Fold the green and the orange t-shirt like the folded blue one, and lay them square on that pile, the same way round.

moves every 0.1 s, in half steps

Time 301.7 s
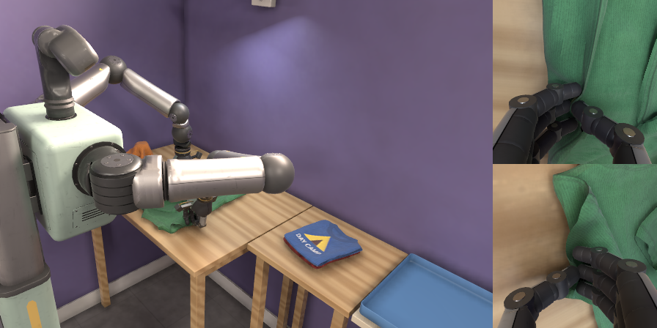C526 R472697529475591532443459572000t500497640i523507644m500509645r477507644e528604448 L455689575502600498570498429000t500505643i523497644m500488647r477497644e389580587

Rt500503500m500496499
hold
Rt500503499i500498500r500498500
Rt500504499m500495499
Ri500498500m500494498
Rm500493498r500498500
Rt500504498i500497499
Rt500507497i500496499m500491497r500497499
Rt500511494i500493497m500488495r500494497
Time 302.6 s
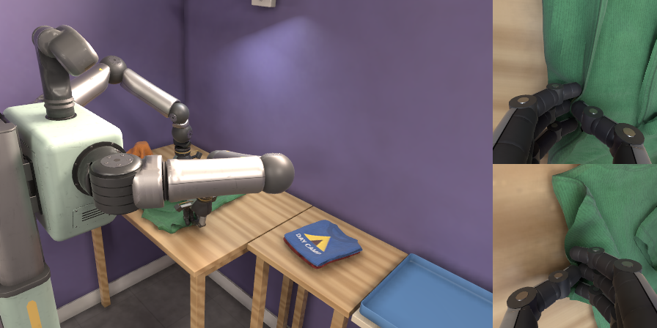C526 R471697529475591532443459572000t500498641i523504644m500510647r477503644e528604448 L455689575502600498570498429000t500505643i523497644m500488647r477497644e389580587

Rt500512493
Rm500487495r500495498
Rt500511494
R500494500
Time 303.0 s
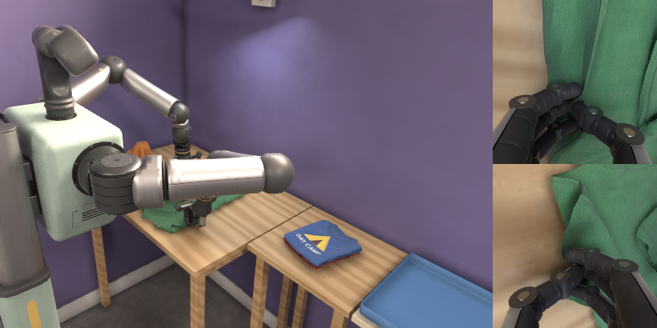C526 R471697529475591532443459572000t500500640i523499642m500511647r477498642e528604448 L455689575502600498570498429000t500505643i523497644m500488647r477497644e389580587

R498488501
R496480500i500498500
R496472500m500485494
R496470500
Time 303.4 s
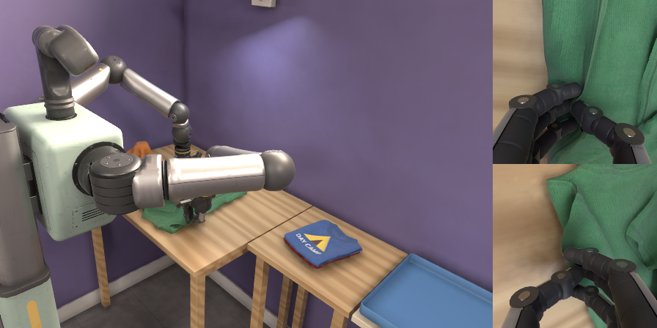C526 R471692529475591532443459572000t500501640i523498642m500511647r477498642e528602448 L455689575502600498570498429000t500505643i523497644m500488647r477497644e389580587

R496472500t500510494r500499500
R496478500
R498482501
hold
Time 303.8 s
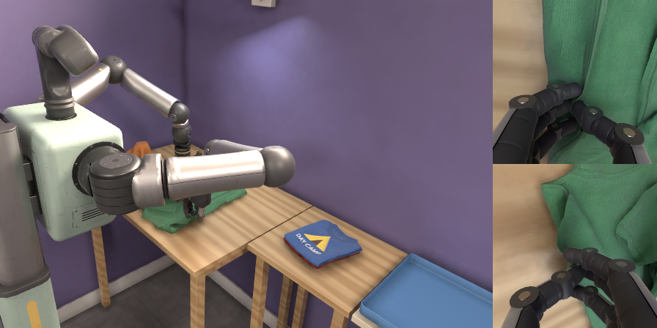C526 R471688530475591532443459572000t500501640i523497642m500511647r477497642e528600448 L455689575502600498570498429000t500505643i523497644m500488647r477497644e389580587

hold
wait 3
R497496499t500508496m500486495r500501501 L501498497
R496494500500498500500t500507497i500501501r500502501 L503498496499500498500
R494490501t500506497i500502501m500487495 L504500494
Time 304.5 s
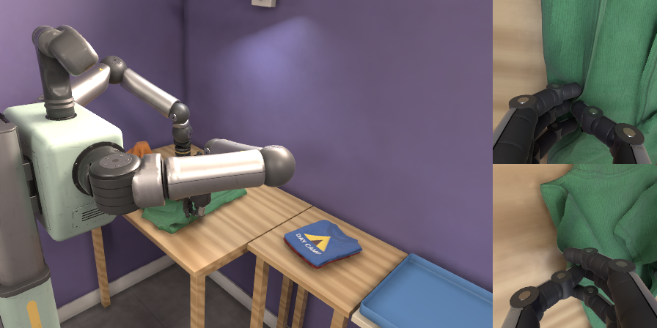C526 R470688530475591532443459571000t500501641i523497642m500511648r477497643e527599448 L455689574502600498570497429000t500505643i523497644m500488647r477497644e390580587

R492488502500498500500t500506497 L505500493497500499500
R492486502500498500500t500506497m500487496r500501501 L509500491496502497500
R490484503500496500500m500488496 L510500488
R488482504500496500500t500505498 L508500489498500496500
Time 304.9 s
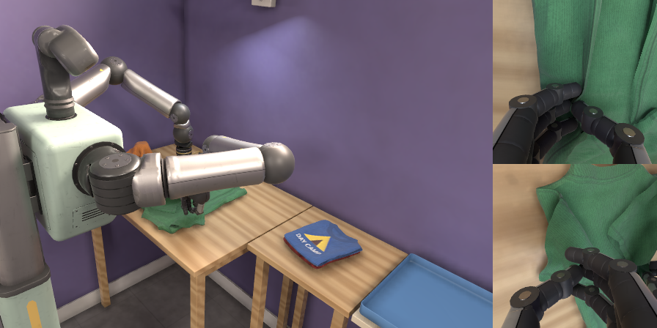C526 R469685530474591532442459570000t500500641i523499643m500511648r477499644e527598449 L457689573503600496570495428000t500505643i523497644m500488647r477497644e390581587

R488482504500496500500t500506497e497486508 L507502492496500497500
R487484502500496500500t500506497e497486508 L505504493496500497500
R490486503500496500500e497490508 L505502493498500496500
Rt500499500i500503502m500492497r500503501 L503500496
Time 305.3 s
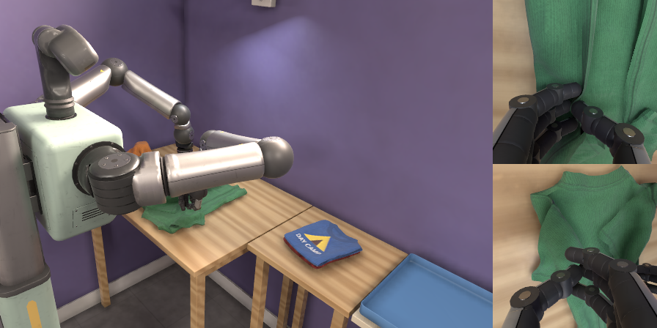C526 R467682531473591531440459569000t500500642i523499643m500511648r477499644e526595451 L459690572506600494570492429000t500505643i523497644m500488647r477497644e390582587

R499498498t500496502i500505503m500494498r500505502
Rt500496501
Rm500495498
hold
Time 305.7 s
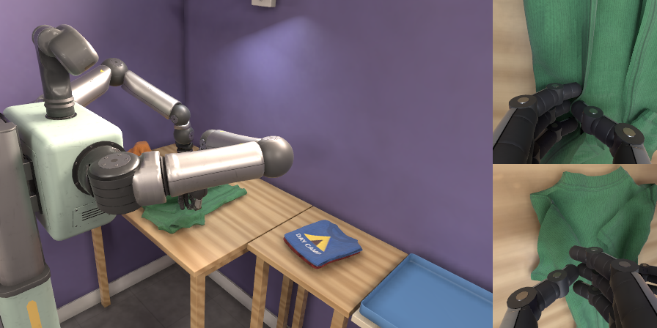C526 R467682531473591531440459568000t500495643i523504646m500509648r477504646e526595451 L459690571506600494570492429000t500505643i523497644m500488647r477497644e390582587

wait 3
L499502498
R501498497499500498500 L501504497
R503496496499498498500t500498501i500502500m500498499r500502501 L500508496499500498500
R504496496496498497500t500496501i500503500m500499499r500503501 L502510495
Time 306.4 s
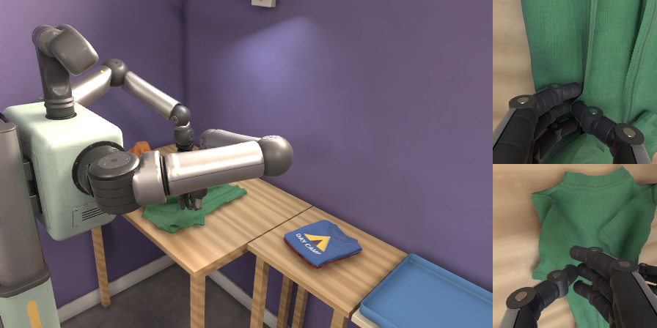C526 R467682531474592530439460568000t500495643i523504646m500509648r477504646e526595451 L459691571506600494570491429000t500505643i523497644m500488647r477497644e390583588

R506496495496498496500t500491502i500508501m500503500r500507501 L502510495497500499500
R508494494496498496500t500495501i500504500m500500499r500504500 L502510495
R508494494496496496500t500494501i500506500m500503499r500506500 L502508495
R508496494496496496500t500498500i500502500m500500499r500502500 L502506495
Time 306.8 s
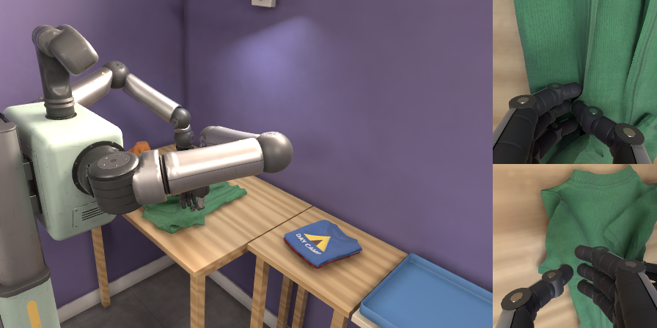C526 R469681530476593526436464568004t500489644i523510646m500510647r477509646e526593452 L460694570507600493570490429000t500505643i523497644m500488647r477497644e391585588

R508496494496498496500t500495500i500505500m500504500r500505500 L503502496t500496498i500499501m500508497r500498501
R511496495496498496500t500498500i500502500m500502500r500502500 L503500496t500502501i500495502m500504499r500495502
R509496496496498496500t500496500i500504500m500504500r500504500 L500498496t500509502i500490502m500499499r500490502
R507498496496498496500t500498500i500502500m500502500r500502500 L500498496t500507502i500494502m500502499r500494502
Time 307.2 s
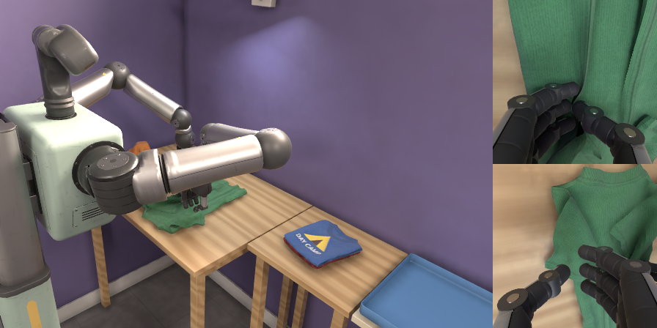C526 R471680529478595523434469568010t500485645i523513646m500513646r477513646e525591453 L461694570507600493570490429001t500507643i523493645m500489647r477493645e392585588

R507498496493498495500t500496500i500504500m500504500r500504500 L500496496t500510502i500493501m500498499r500493501
R507500496493498495500t500498500i500502500m500502500r500502500 Lt500504501i500497501m500499500r500497501
R508502498495498494500t500496500i500503500m500503500r500503500 L501496497t500505500i500495500m500495500r500495500
R510502497495498494500t500498500 L501496497t500501500i500498500m500498500r500498500
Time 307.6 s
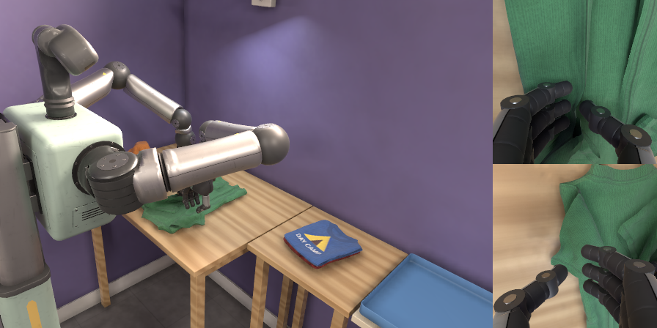C526 R473681529482597518432474569016t500482645i523516646m500516646r477516646e524589456 L461694569507600493570490429010t500515645i523487647m500488646r477487647e392585587

R508502498495498494500t500497500i500503500m500503500r500503500 L501488497t500504500i500495500m500495500r500495500
R508504498494498492500 L500480496t500502500i500498500m500498500r500498500
R508504498494498492500t500497500i500503500m500503500r500503500 L498468496t500505500i500495500m500495500r500495500
R507504501495498494500 L498460496t500502500i500499500m500499500r500499500
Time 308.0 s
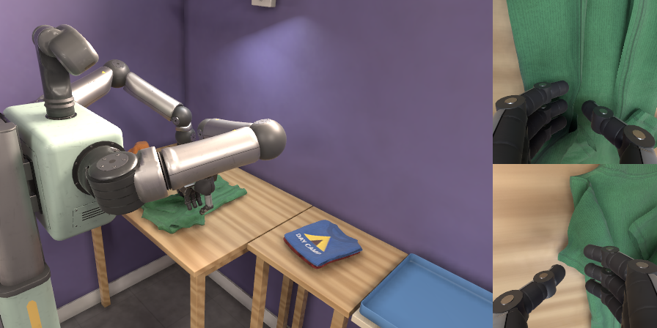C526 R476682529487598513430481569022t500480645i523519646m500519646r477519646e522588460 L461690569507600493569490429016t500518645i523484647m500484646r477484646e392583587

R506504499496498496500t500497500i500503500m500503500r500503500 L498460496499500498500t500505500i500496500m500496500r500496500
R506504499496498496500i500502500r500502500 L497464495i500497500m500497500r500497500
R504502500t500497500i500502500m500503500r500503500 L495468494498496501500i500497500r500497500
R502500499499500498500m500502500r500502500 L488474490498488501500
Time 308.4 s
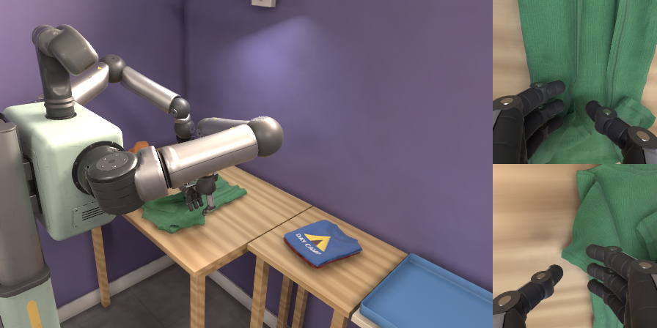C526 R477683529489599510428485568027t500477645i523522646m500522647r477522647e520587462 L461682568507599492570489430024t500522645i523480647m500480646r477480647e389579587

R501500497499500498500i500501500 L480476483497480499500
L474476479496476500500
L469478478493470499500
L468480476493468499500
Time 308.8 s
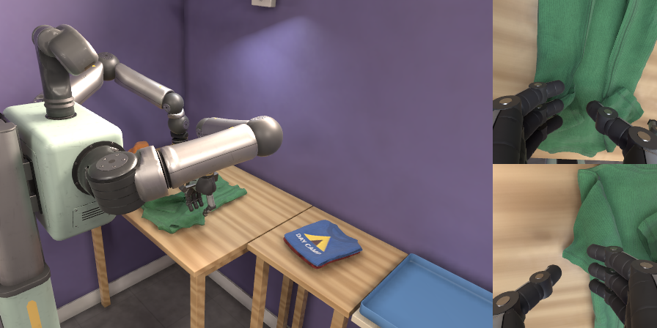C526 R477683529490599510428486568030t500475645i523523646m500523647r477523647e520587463 L456678564509599490582487444025t500522645i523479647m500480646r477479647e382578589

L470482475493468499500
R499498498 L473486478494472501500e474500506
L479490484494480501500e481496503
L485494487496486500500e487500502
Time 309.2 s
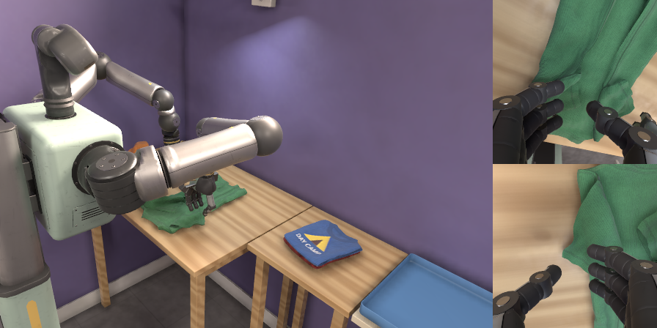C526 R477683529490599510428486568030t500475645i523523646m500523647r477523647e520587463 L450675560512599488591484462025t500522645i523479647m500480646r477479647e375577590

L492496493
L498498496500498500500
hold
hold
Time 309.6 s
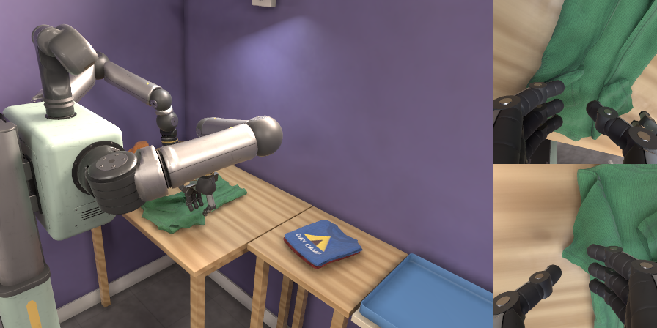C526 R477683529490599510428486568030t500475645i523523646m500523647r477523647e520587463 L449674559512598488593484466025t500522645i523479647m500480646r477479647e374578590

R499506498
R499516498499500498500
R502530499
R502538499497500499500i500501500 L499498498
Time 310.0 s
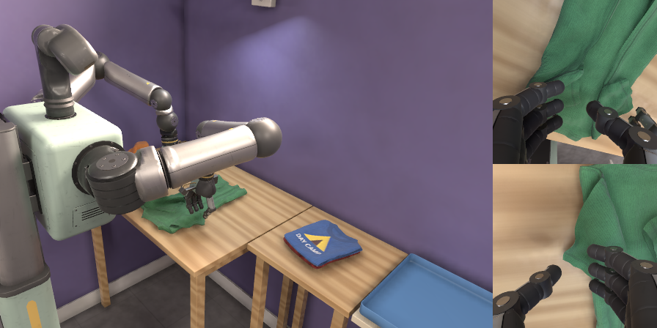C526 R477687529491599509428487568030t500475645i523523646m500523647r477523647e520589464 L449674559512598488592484465025t500522645i523479647m500480646r477479647e374578590

R502542499497500499500e492518520
R500542500498500496500e492516520
R503532501
R499522498t500501500i500498500m500498500r500498500
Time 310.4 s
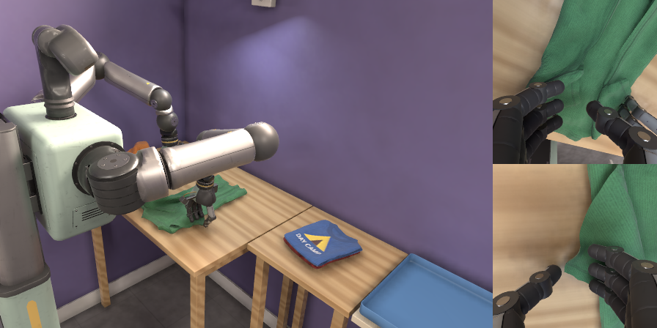C526 R478695529492599507428489569030t500475645i523523647m500523647r477523647e519593467 L449674559512598488592484465025t500522645i523479647m500480646r477479647e374578590

R499510498t500502500i500499500m500499500r500499500
R497508499500500500500t500505499i500497499m500497499r500497499
R496508502t500509498i500496499m500496499r500496499
R493508504i500496499m500496499r500496499
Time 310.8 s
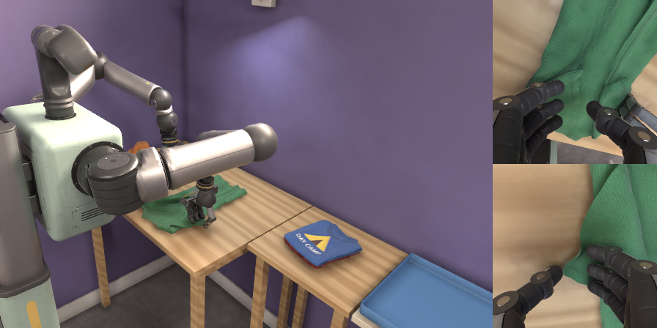C526 R478696529493600507428490569025t500478644i523521646m500521646r477521646e518593468 L449674559512598488592484465025t500522645i523479647m500480646r477479647e374578590

R491506504t500510497i500495499m500495499r500495499
R491506504t500508498i500495499m500495499r500495499
R491504504t500507498i500495499m500495499r500495499
R491502504
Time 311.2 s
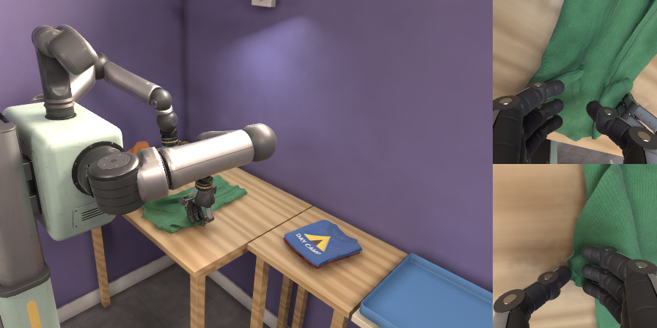C526 R477697531493599507428490569009t500488641i523515644m500514644r477514644e518594470 L449674559512598488592484465025t500522645i523479647m500480646r477479647e374578590

R493502504t500504499i500497500m500497500r500497500
R495502503t500503500
R496502500t500503500i500499501m500499501r500499501
R496502500t500503500i500499501m500499501r500499501
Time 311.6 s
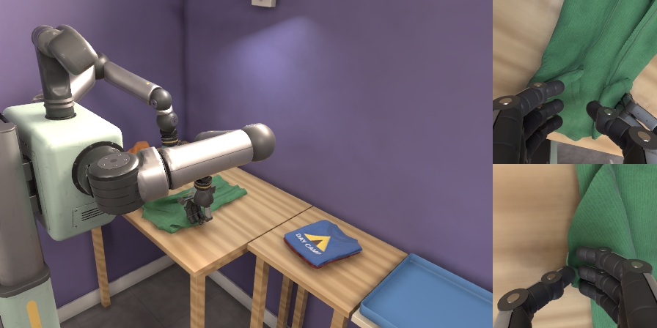C526 R476697532492599507428489569001t500491640i523510644m500510644r477510644e517595470 L449674559512598488592484465025t500522645i523479647m500480646r477479647e374578590

Rt500503500m500499501r500499501
Rt500503500i500499501m500498501r500499501
Rt500504499m500498500r500499500
Ri500499501r500498500
Rt500505498i500499500m500497499
Ri500499500
Ri500499500
hold
Rt500507497i500498500m500495499r500498500 Lt500501500i500499500m500499500r500499500
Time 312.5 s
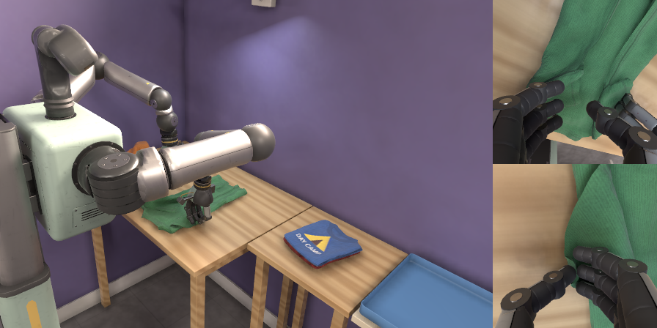C526 R475697532492599508428489569000t500493641i523507644m500510645r477507644e517595471 L449674559512598488592484465025t500522645i523479647m500480646r477479647e374578590

Rt500508497i500497500 L500500496501502502500
Rt500509496r500497499 L498502492504506503500i500498500m500498500
Rt500509496m500493498 L499504489505508502500t500501500i500499500r500499500
Rt500509496i500498499r500497499 L500506487506512504500t500502500i500499500r500498500
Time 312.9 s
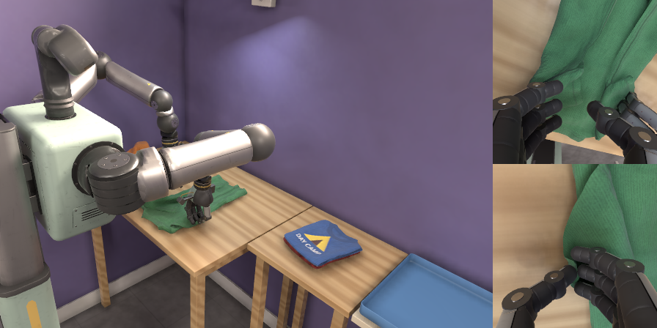C526 R475697532492599508428489569000t500493642i523505644m500510645r477505643e517595471 L449675558510599490591486461028t500523645i523478647m500478646r477478647e376577590

R500502496501500502500 L501508484506514504500i500499500
R500498496504500503500 L501508484506514504500t500501500r500499500
R498494496505500506500t500509496 L500510482506512504500
R498490496508500507500t500509496i500499500m500492498 L498512483507512505500m500499500
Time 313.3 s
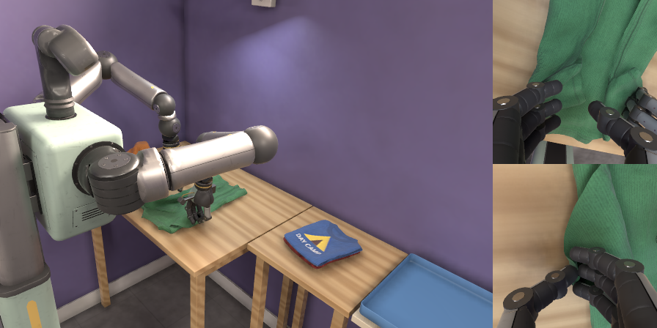C526 R475696532489599510429485568000t500495641i523504643m500511646r477503643e518595468 L449678555506600493587491451030t500525645i523477647m500478646r477477647e382577588

R498486496510500511500t500509496 L498514483507514505500
R498482496511500513500i500499500m500490497r500499500 L500514482507514505500
R497480499513500513500i500498500 L500516482507516505500
R499482498514500515500t500507497 L500518482505516506500
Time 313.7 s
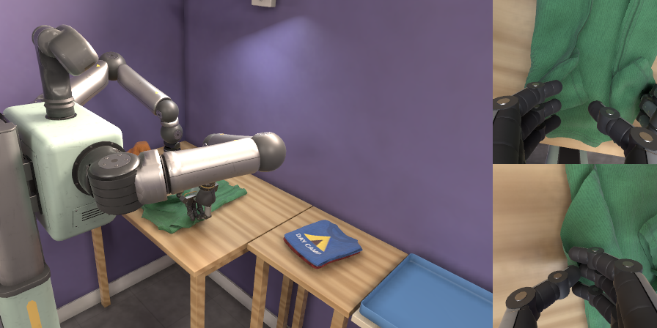C526 R475693532480596519430472566000t500498641i523503643m500512647r477502643e523596460 L449681552501600498581498441030t500525645i523477647m500477646r477477647e390576586

R498484496514500515500m500489496r500499500 L499520480505516506500
R497482499513500513500i500499500 L500520482506514504500t500501500i500499500r500499500
R497482499513500512500t500507497i500499500m500488496r500498500 L498518483506514504500
R499486498509500509500 L497516486504512504500
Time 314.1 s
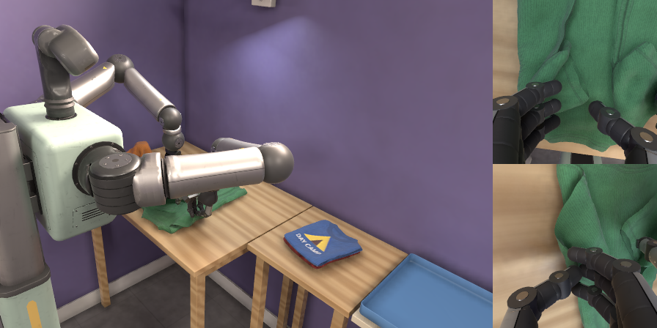C526 R475689532471592528434460563000t500499640i523501643m500512647r477501643e527599450 L449686548497600502574503433031t500525645i523476647m500477646r477476647e397578583

R499492498506500508500i500499500 L498514487504510504500
R497494499504500504500t500506497i500498500m500487495r500499500 L499512489504510503500
Rr500499500 L498508492504506503500
Rt500505498 L498504496503504501500
